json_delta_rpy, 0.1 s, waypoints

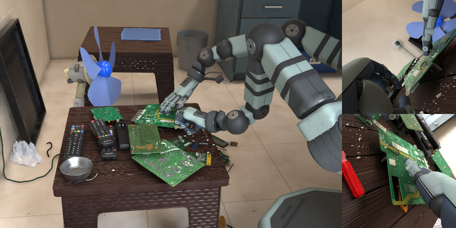R 623 -16 11, -5 0 -100, 38 92 -2, 25, tips 47 87 62, 22 121 81, 4 129 85, -15 121 82. L 545 114 31, 60 7 -80, -79 -11 -61, 6, tips 14 -26 90, 15 -53 91, 5 -36 62, -8 -34 55. Camera -54 975 644, 52 -71 -48, -79 -61 3

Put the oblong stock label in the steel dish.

{"right": {"position": {"x": -8.0, "y": -2.8, "z": -18.4}, "rotation": {"roll": -4.0, "pitch": 3.1, "yaw": 0.0}, "grip": 0.12, "thumb": {"thumb_x": 0.0, "thumb_y": 0.1, "thumb_z": -0.1}, "index": {"index_x": 0.0, "index_y": 0.1, "index_z": -0.8}, "middle": {"middle_x": 1.0, "middle_y": -27.3, "middle_z": 19.6}, "ring": {"ring_x": -0.3, "ring_y": -0.9, "ring_z": 1.0}}, "left": {"position": {"x": 1.5, "y": -0.5, "z": -6.6}, "rotation": {"roll": -0.2, "pitch": 0.2, "yaw": 0.0}, "thumb": {"thumb_x": 0.1, "thumb_y": -0.1, "thumb_z": 0.0}, "index": {"index_x": -0.9, "index_y": -0.6, "index_z": 0.6}, "middle": {"middle_x": 0.2, "middle_y": -1.1, "middle_z": -1.1}, "ring": {"ring_x": 0.0, "ring_y": -0.1, "ring_z": -0.1}}}
